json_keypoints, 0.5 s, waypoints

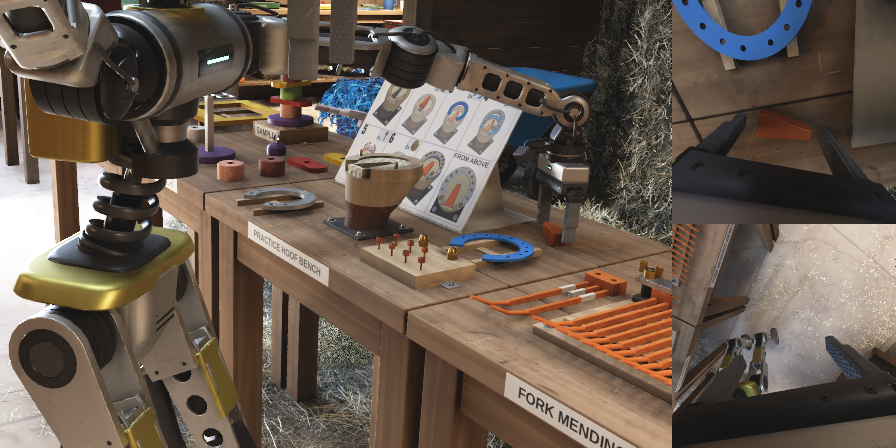R 352 -381 383, 0 0 -100, 0 -100 0, 110. L 572 441 26, -1 0 -100, -39 92 0, 100. Base. Camera 519 -1034 452, -22 93 -29, 97 24 4
{"right": {"points": [351.6, -380.9, 503.1, 351.6, -315.8, 383.2, 351.6, -445.8, 383.1]}, "left": {"points": [572.8, 441.3, 145.8, 548.9, 496.7, 26.0, 595.3, 386.0, 25.6]}, "base": [0.0, 0.0, 0.000]}

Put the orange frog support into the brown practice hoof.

{"right": {"points": [351.6, -380.9, 503.1, 351.6, -315.8, 383.2, 351.7, -445.8, 383.0]}, "left": {"points": [572.7, 441.4, 146.2, 557.3, 477.4, 26.3, 586.8, 405.9, 26.0]}, "base": [-0.3, 0.0, 0.000]}
